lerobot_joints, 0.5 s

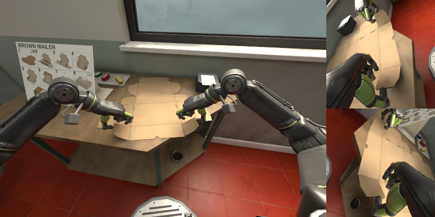R joints 61 52 -47 115 90 -81 -15, 416 -156 36, -1 -4 -100, 32 95 -4, 28, tips 15 17 106, 16 77 107, 7 44 74, -10 40 66, -22 39 59. L joints 59 50 -46 115 90 -81 -16, 413 146 35, -2 2 -100, -30 95 3, 28, tips 16 -17 106, 16 -77 107, 6 -43 74, -10 -40 66, -22 -40 60. Torso joints 229. Base. Head -5 44. Camera 102 -8 423, 72 -7 -69, -9 -100 0
{"right_j1.pos": 60.6, "right_j2.pos": 51.9, "right_j3.pos": -47.1, "right_j4.pos": 115.5, "right_j5.pos": 90.3, "right_j6.pos": -80.6, "right_j7.pos": -15.4, "right_grip.pos": 29, "right_thumb_x.pos": 15.3, "right_thumb_y.pos": 17.4, "right_thumb_z.pos": 106.3, "right_index_x.pos": 16.1, "right_index_y.pos": 77.2, "right_index_z.pos": 107.3, "right_middle_x.pos": 6.5, "right_middle_y.pos": 43.8, "right_middle_z.pos": 73.9, "right_ring_x.pos": -9.6, "right_ring_y.pos": 40.0, "right_ring_z.pos": 66.2, "right_little_x.pos": -21.5, "right_little_y.pos": 38.8, "right_little_z.pos": 59.3, "left_j1.pos": 59.2, "left_j2.pos": 50.1, "left_j3.pos": -45.6, "left_j4.pos": 115.1, "left_j5.pos": 90.5, "left_j6.pos": -81.4, "left_j7.pos": -15.7, "left_grip.pos": 30, "left_thumb_x.pos": 15.8, "left_thumb_y.pos": -17.0, "left_thumb_z.pos": 106.5, "left_index_x.pos": 16.2, "left_index_y.pos": -77.3, "left_index_z.pos": 107.4, "left_middle_x.pos": 6.3, "left_middle_y.pos": -43.5, "left_middle_z.pos": 74.4, "left_ring_x.pos": -9.7, "left_ring_y.pos": -40.2, "left_ring_z.pos": 65.9, "left_little_x.pos": -21.6, "left_little_y.pos": -39.5, "left_little_z.pos": 59.6, "t1.pos": 229.3, "forward.pos": 0.0, "left.pos": 0.0, "turn_left.pos": 0.0, "pan.pos": -5.2, "tilt.pos": 43.8}

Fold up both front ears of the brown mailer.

{"right_j1.pos": 60.5, "right_j2.pos": 52.1, "right_j3.pos": -47.1, "right_j4.pos": 115.5, "right_j5.pos": 90.3, "right_j6.pos": -80.4, "right_j7.pos": -15.5, "right_grip.pos": 29, "right_thumb_x.pos": 16.1, "right_thumb_y.pos": 17.2, "right_thumb_z.pos": 106.2, "right_index_x.pos": 16.1, "right_index_y.pos": 77.3, "right_index_z.pos": 107.2, "right_middle_x.pos": 6.5, "right_middle_y.pos": 43.8, "right_middle_z.pos": 74.0, "right_ring_x.pos": -9.6, "right_ring_y.pos": 40.0, "right_ring_z.pos": 66.4, "right_little_x.pos": -21.1, "right_little_y.pos": 38.7, "right_little_z.pos": 59.4, "left_j1.pos": 59.3, "left_j2.pos": 50.1, "left_j3.pos": -45.7, "left_j4.pos": 115.0, "left_j5.pos": 90.4, "left_j6.pos": -81.4, "left_j7.pos": -15.7, "left_grip.pos": 29, "left_thumb_x.pos": 16.8, "left_thumb_y.pos": -17.1, "left_thumb_z.pos": 106.1, "left_index_x.pos": 16.0, "left_index_y.pos": -77.6, "left_index_z.pos": 106.7, "left_middle_x.pos": 6.3, "left_middle_y.pos": -43.5, "left_middle_z.pos": 74.7, "left_ring_x.pos": -10.5, "left_ring_y.pos": -40.2, "left_ring_z.pos": 66.4, "left_little_x.pos": -21.5, "left_little_y.pos": -39.5, "left_little_z.pos": 59.7, "t1.pos": 229.2, "forward.pos": 0.0, "left.pos": 0.1, "turn_left.pos": 0.0, "pan.pos": -5.2, "tilt.pos": 43.8}
